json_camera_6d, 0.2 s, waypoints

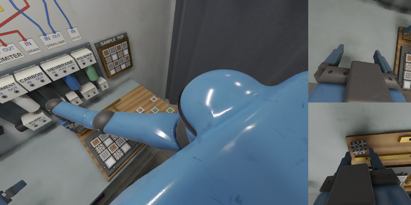R -493 159 744, 0 63 77, 60 -62 50, 56. L -562 356 428, -44 19 88, 68 -57 46, 94. Base. Camera 736, 0 -63 -77
{"right": {"position": [-0.493, 0.159, 0.744], "rotation": [-0.796, -0.468, 0.384, 0.605, -0.616, 0.505], "gripper": 0.056}, "left": {"position": [-0.562, 0.356, 0.428], "rotation": [-0.588, -0.799, -0.127, 0.677, -0.572, 0.463], "gripper": 0.094}, "base": [0.000, 0.000, 0.000]}

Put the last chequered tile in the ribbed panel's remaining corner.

{"right": {"position": [-0.494, 0.162, 0.748], "rotation": [-0.796, -0.467, 0.385, 0.605, -0.616, 0.505], "gripper": 0.056}, "left": {"position": [-0.562, 0.359, 0.432], "rotation": [-0.589, -0.798, -0.127, 0.677, -0.572, 0.463], "gripper": 0.094}, "base": [0.000, 0.000, 0.001]}
